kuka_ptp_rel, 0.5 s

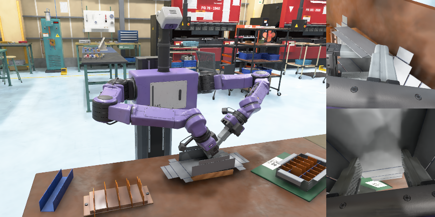R joints 91 26 85 93 -57 -67 -10, 499 54 49, 0 51 -86, -100 0 0, 68. L joints 108 69 66 122 -38 -56 52, 422 115 81, 1 -71 -71, -1 71 -71, 0. Torso joints 635. Base. Camera 1256 -462 560, -88 34 -32, 35 94 2

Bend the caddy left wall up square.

R: PTP_REL {A1 -0.01, A2 -0.02, A3 -0.02, A4 0.03, A5 -0.07, A6 0.04, A7 0.04}
R: GRIP(68.0)
L: PTP_REL {A1 2.23, A2 -7.90, A3 0.02, A4 -13.25, A5 -1.77, A6 -15.46, A7 7.29}
L: GRIP(36.0)
